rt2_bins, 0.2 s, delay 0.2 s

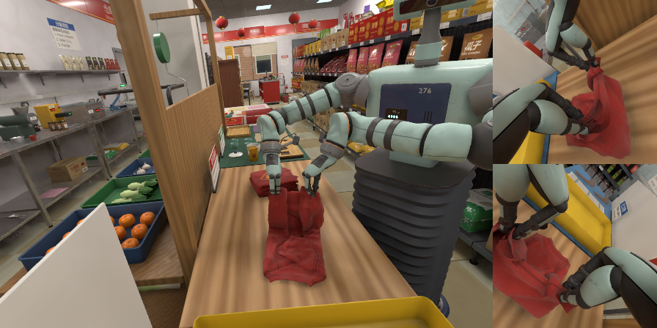R 531 -159 986, -4 -5 -100, 71 70 -6, 1, tips 12 28 106, 17 41 105, 4 42 105. L 460 -79 985, -5 -4 -100, -99 14 4, 0, tips 13 -32 106, 19 -44 106, 7 -42 106. Base. Camera 941 312 1333, -51 -77 -37, -81 58 -10

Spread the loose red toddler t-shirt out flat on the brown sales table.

0 137 135 125 126 130 128 254 128 128 128 128 128 128 128 128 128 135 135 125 125 131 128 255 128 128 128 128 128 128 128 128 128 128 128 128
